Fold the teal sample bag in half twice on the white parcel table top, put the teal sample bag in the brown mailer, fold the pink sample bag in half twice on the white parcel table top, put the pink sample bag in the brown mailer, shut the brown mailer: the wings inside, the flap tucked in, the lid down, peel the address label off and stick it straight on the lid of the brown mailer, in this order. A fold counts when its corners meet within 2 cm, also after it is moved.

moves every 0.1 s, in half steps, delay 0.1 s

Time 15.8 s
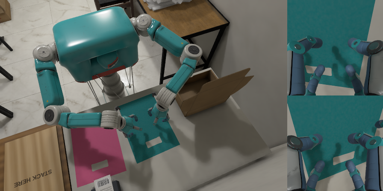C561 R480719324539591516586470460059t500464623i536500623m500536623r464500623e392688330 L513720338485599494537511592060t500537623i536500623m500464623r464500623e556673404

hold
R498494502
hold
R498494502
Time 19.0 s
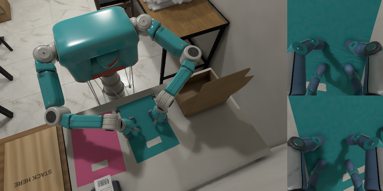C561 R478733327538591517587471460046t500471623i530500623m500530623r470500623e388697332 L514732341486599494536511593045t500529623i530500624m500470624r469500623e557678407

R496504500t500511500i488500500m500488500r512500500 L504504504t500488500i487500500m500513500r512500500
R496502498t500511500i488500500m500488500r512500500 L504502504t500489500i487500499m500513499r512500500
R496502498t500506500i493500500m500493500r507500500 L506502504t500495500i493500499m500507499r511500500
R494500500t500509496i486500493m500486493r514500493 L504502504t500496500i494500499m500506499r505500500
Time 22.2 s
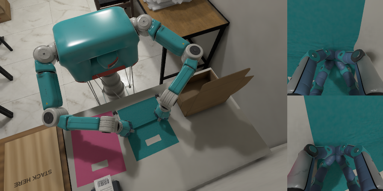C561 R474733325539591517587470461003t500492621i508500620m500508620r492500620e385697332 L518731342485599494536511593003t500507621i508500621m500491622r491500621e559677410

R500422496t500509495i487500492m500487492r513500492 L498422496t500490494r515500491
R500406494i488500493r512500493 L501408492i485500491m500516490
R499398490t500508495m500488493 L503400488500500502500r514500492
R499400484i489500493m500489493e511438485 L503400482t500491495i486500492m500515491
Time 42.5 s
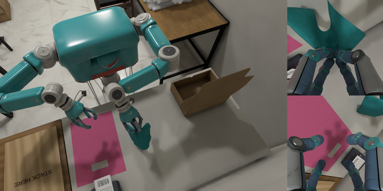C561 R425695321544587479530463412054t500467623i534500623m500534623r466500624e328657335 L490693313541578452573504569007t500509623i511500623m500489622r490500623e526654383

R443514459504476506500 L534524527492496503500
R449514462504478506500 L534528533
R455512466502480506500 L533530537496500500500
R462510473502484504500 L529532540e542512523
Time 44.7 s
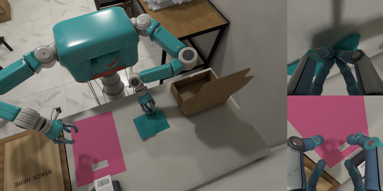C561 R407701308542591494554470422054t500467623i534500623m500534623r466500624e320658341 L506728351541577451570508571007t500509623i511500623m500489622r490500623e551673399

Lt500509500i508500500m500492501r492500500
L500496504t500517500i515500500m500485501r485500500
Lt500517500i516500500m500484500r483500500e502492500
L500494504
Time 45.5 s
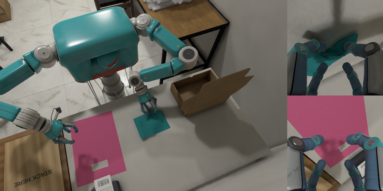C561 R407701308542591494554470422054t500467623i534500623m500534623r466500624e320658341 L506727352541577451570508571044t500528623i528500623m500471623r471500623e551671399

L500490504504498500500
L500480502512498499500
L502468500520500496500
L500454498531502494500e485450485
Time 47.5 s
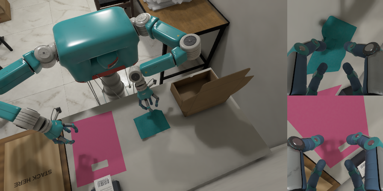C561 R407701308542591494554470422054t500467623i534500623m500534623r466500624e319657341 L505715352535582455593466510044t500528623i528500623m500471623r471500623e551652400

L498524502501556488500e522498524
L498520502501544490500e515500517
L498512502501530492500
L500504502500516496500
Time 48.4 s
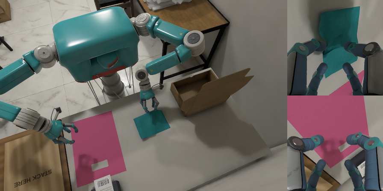C561 R407701308542591494554470422054t500467623i534500623m500534623r466500624e319657341 L505721351521580444586458472044t500528623i528500623m500471623r471500623e556654405

L504538496t500498499i497500499m500503499r503500499
L502530498502500500500t500494499i492500498m500508498r508500498
L500522502t500503502i504500502m500497502r496500502
L500514502i504500502
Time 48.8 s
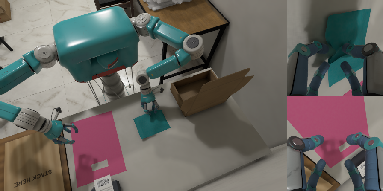C561 R407701308542591494554470422054t500467623i534500623m500534623r466500624e319657341 L506729350521582447587459472031t500523622i522500621m500478621r479500621e556659404

L500506502t500504501
hold
Lr499500500
Li502500501m500498501
Lt500496500i497500501m500503501r505500500
L500498500t500488500i489500500m500511500r512500500
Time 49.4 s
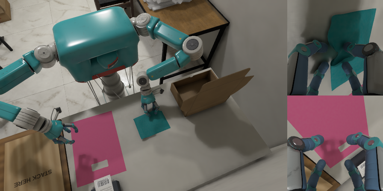C561 R407701308542591494554470422054t500467623i534500623m500534623r466500624e319657341 L506731351521582447587459472039t500527623i525500623m500475623r473500623e556659404

L500500498t500488500i488500500m500512500r512500500
L500502496t500490500r509500500
L500500496t500489494i482500491m500518491r518500491
L502500496t500478486i469500478m500531478r532500477
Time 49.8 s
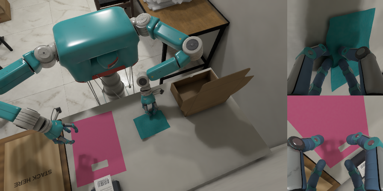C561 R407701308542591494554470422054t500467623i534500623m500534623r466500624e319657341 L506731350521582447587459472014t500514623i514500623m500486623r486500623e556660404

Lt500477483i468500473m500532473r533500472
L500500498t500481488i473500479m500527479r528500478
L500500496t500483488i475500480m500526480r527500479
L502502496t500484489i475500481m500525481r526500481
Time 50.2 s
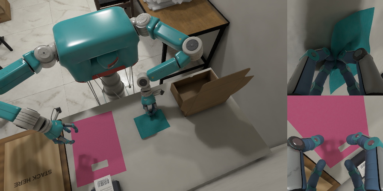C561 R407701308542591494554470422054t500467623i534500623m500534623r466500624e319657341 L506732349521582447587459472002t500508620i507500619m500493619r492500620e556660404

L502502498i477500483m500524483r525500482
L500500498t500485490m500523483r524500482
L500500498t500486491i478500485m500522484r523500484
Lt500487491i479500485m500521485r522500484
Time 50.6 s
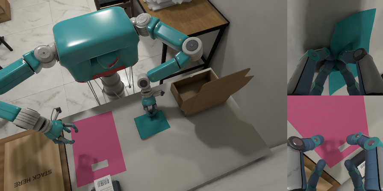C561 R407701308542591494554470422054t500467623i534500623m500534623r466500624e319657341 L507733348521582447587459472003t500509620i507500620m500493620r492500620e556661404

Lt500487492i480500486m500520486r521500485
Li481500487r520500486
Lt500488492m500519487
Lt500488493i482500488r519500487
Lt500489493m500518488
L500496502r518500488
L500486502i483500489m500517489
L498474502
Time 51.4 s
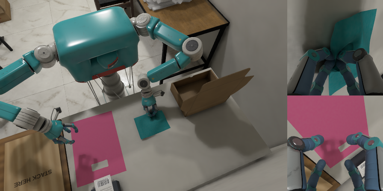C561 R407701308542591494554470422054t500467623i534500623m500534623r466500624e319657341 L507732348521582447587459472003t500509621i507500620m500492620r492500621e556661404

L500454500t500490494i484500490r517500489
L502436496502500502500m500516490
L505424488506500502500
L508418481508500503500
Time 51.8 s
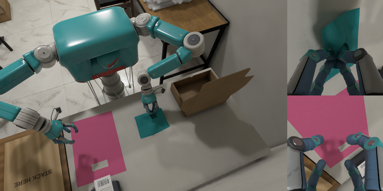C561 R407701308542591494554470422054t500467623i534500623m500534623r466500624e319657341 L507719347520583448587461471003t500509621i507500620m500492620r492500621e557652406

L510414477508500503500r516500490
L514412481508498503500i485500490
L513412489510498503500
L512412495510500501500t500491495i485500491m500515491e496450520
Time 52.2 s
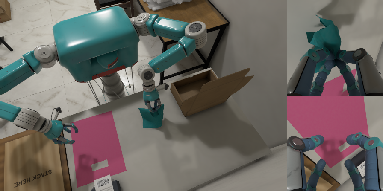C561 R407701308542591494554470422054t500467623i534500623m500534623r466500624e319657341 L509703343518586453588465469003t500509621i508500620m500492620r492500621e556643409

L514412501508500503500e496452524
L515416507508500503500
L513432507508500503500
L510450505506500500500i486500492m500514492r515500491
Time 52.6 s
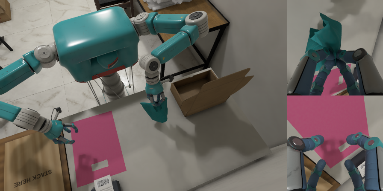C561 R407701308542591494554470422054t500467623i534500623m500534623r466500624e319658341 L512685344516590459589469467004t500509621i508500620m500492620r492500621e556633414

L504472504
Lt500492495i487500492
Lm500513492r514500491
Li488500493m500513493r513500492
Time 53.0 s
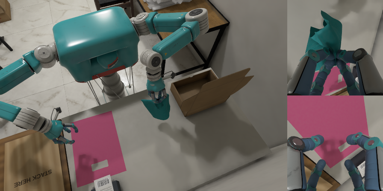C561 R407701308542591494554470422054t500467623i534500623m500534623r466500624e319657341 L513680344516591461589470466004t500509621i508500621m500492621r491500621e556631416

Lt500492496
Lm500512493
Lr513500493
Lt500493496i489500494
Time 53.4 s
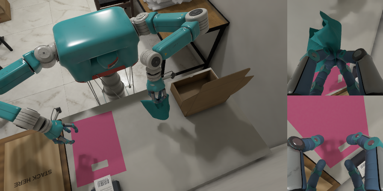C561 R407701308542591494554470422054t500467623i534500623m500534623r466500624e319657341 L513680344516591461589470466004t500509621i508500621m500492621r491500621e556631416

Lm500511494r512500493
Lt500494497i490500495m500510495r511500494
hold
Li491500495m500509495r510500495
Lt500495497i492500496m500509496r509500495
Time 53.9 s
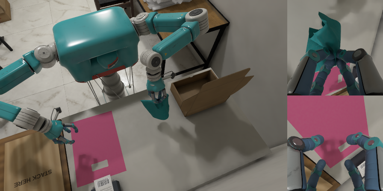C561 R407701308542591494554470422054t500467623i534500623m500534623r466500624e319657341 L513680344516591461589470466004t500510622i508500621m500492621r491500622e556631416

Li493500496m500508496
Lt500496498i494500497m500507497r508500496
Lm500506497r507500496
hold
Lt500497499i495500498r506500497
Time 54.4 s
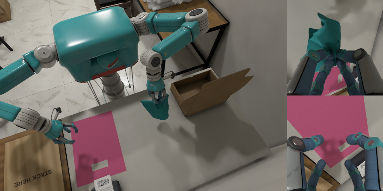C561 R407701308542591494554470422054t500467623i534500623m500534623r466500624e319657341 L513680344516591461589470466005t500510622i508500621m500492622r491500622e556631416

Lm500505498
Li496500498r505500497
Lt500498499i496500499m500504499r505500498
Li498500499m500503499r503500499
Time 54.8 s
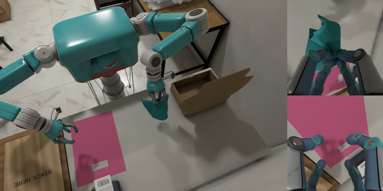C561 R407701308542591494554470422054t500467623i534500623m500534623r466500624e319657341 L513680344516591461589470466005t500510622i508500622m500491622r490500622e556631416

Lt500499499m500502499
Lt500499500i499500500r502500499
Lm500501500
Li499500500r501500499
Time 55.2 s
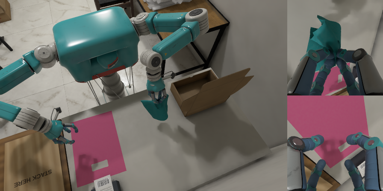C561 R407701308542591494554470422054t500467623i534500623m500534623r466500624e319657341 L513680344516591461589470466006t500511623i509500622m500491622r490500623e556631416

Lt500499500m500501500
hold
Lr502500500
hold
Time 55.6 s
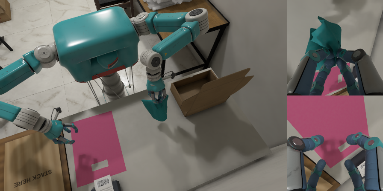C561 R407701308542591494554470422054t500467623i534500623m500534623r466500624e319657341 L513680344516591461589470466006t500511623i509500623m500491623r490500623e556631416

hold
hold
Li499500500
hold
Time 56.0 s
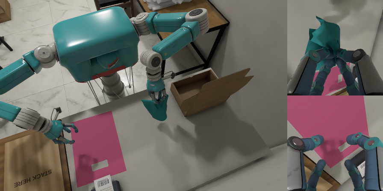C561 R407701308542591494554470422054t500467623i534500623m500534623r466500624e319657341 L513680344516591461589470466007t500511623i509500623m500491623r490500623e556631416

hold
hold
hold
hold
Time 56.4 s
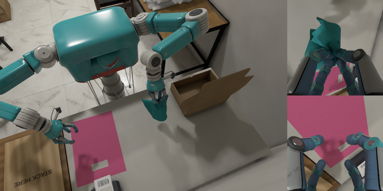C561 R407701308542591494554470422054t500467623i534500623m500534623r466500624e319657341 L513680344516591461589470466007t500511623i509500623m500491623r490500623e556631416

hold
L510496521502500502500
L522492546504500502500
L538490573506500502500
L547490590508500503500
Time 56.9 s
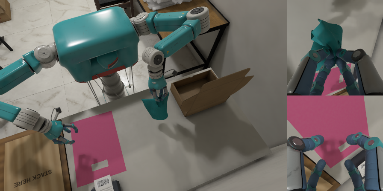C561 R407701308542591494554470422054t500467623i534500623m500534623r466500624e319657341 L515680349515591462589471466007t500511623i509500623m500491623r490500623e559631420

L550490598510500503500
L552488598510500503500
L552488598510500503500
L552488598510500503500
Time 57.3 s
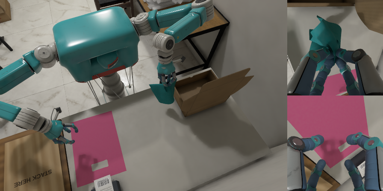C561 R407701308542591494554470422054t500467623i534500623m500534623r466500624e319657341 L526678370513594467590475464007t500511623i509500623m500491623r490500623e567632441

L553492594512500505500
L557494591512500505500
L564500583512500503500
L572508578514500503500
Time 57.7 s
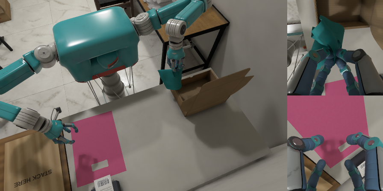C561 R407701308542591494554470422054t500467623i534500623m500534623r466500624e319657341 L540677393509596475591482462007t500511623i509500623m500491623r490500623e568636472

L579516568514500505500
L583524561516500505500
L576540550514500505500
L563556535512500505500
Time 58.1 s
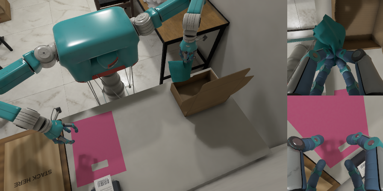C561 R407701308542591494554470422054t500467623i534500623m500534623r466500624e319657341 L558682408505599486591489460007t500511623i509500623m500491623r490500623e564640487

L545564514510500503500
L531566490506500500500
L527548466504500500500
L526526450
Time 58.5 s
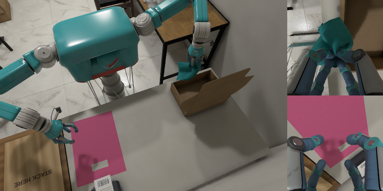C561 R407701308542591494554470422054t500467623i534500623m500534623r466500624e319657341 L566695410503600492591494460007t500511623i509500623m500491623r490500623e565640486

L527518442502500500500
L527518444e519502437
L526522446502500500500e515500439
L524524448502500500500
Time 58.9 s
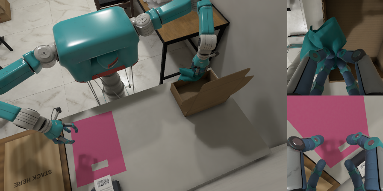C561 R407701308542591494554470422054t500467623i534500623m500534623r466500624e319657341 L573702397502600494591496460007t500511623i509500623m500491623r490500623e570641470

L524530450502500500500
L524532452502500500500
L524534454502500500500
L523538458504500502500
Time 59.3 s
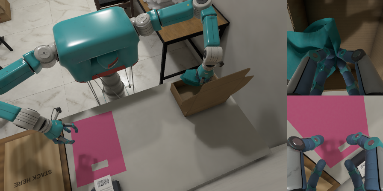C561 R407701308542591494554470422054t500467623i534500623m500534623r466500624e319657341 L579709385501600496591497460007t500511623i509500623m500491623r490500623e572644456

L521544462504500502500
L521548464504500500500
L516552469
L512552475502500500500
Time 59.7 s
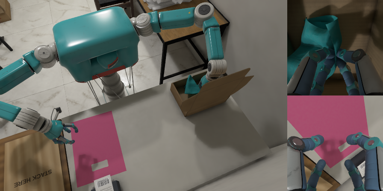C561 R407701308542591494554470422054t500467623i534500623m500534623r466500624e319657341 L584719376500600500592500460007t500511623i509500623m500491623r490500623e573649445

L509542483e498518470
L505530488e498510480
L502514494
hold
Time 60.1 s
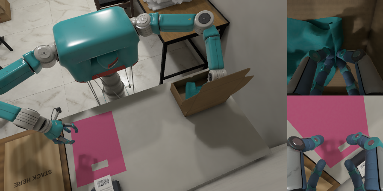C561 R407701308542591494554470422054t500467623i534500623m500534623r466500624e319658341 L586728373500600500591500460007t500511623i509500623m500491623r490500623e573652439

hold
hold
L498496502
L498494502t500502500i503500500m500498500r498500500
Lt500507500i508500500m500492500r492500500
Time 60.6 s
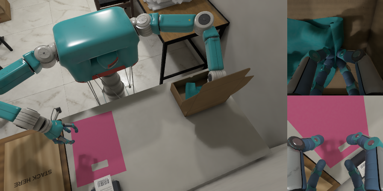C561 R407701308542591494554470422054t500467623i534500623m500534623r466500624e319658341 L586728373500600500592500460007t500511623i509500623m500490623r490500623e573652440

L500494502t500510500i512500500m500488500r489500500
L500494502t500509500r490500500
L500494502t500505500
L498494504
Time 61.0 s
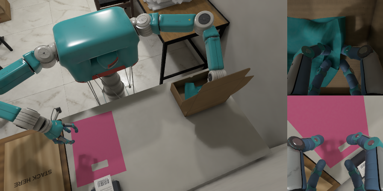C561 R407701308542591494554470422054t500467623i534500623m500534623r466500624e319658341 L586728373500600500592500460027t500521623i519500623m500480623r480500623e573652440

L498490504
L496478504496500500500
L494464506494500498500
L491446513490500495500
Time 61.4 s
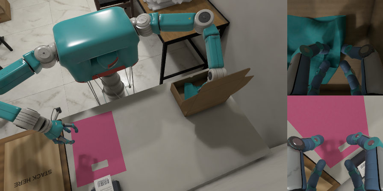C561 R407701308542591494554470422054t500467623i534500623m500534623r466500624e319658341 L585725373500600498592499460030t500522623i521500623m500479623r478500623e573651441

L486430521486500495500
L481418539484500495500
L478416552482500495500
L482430549484500495500
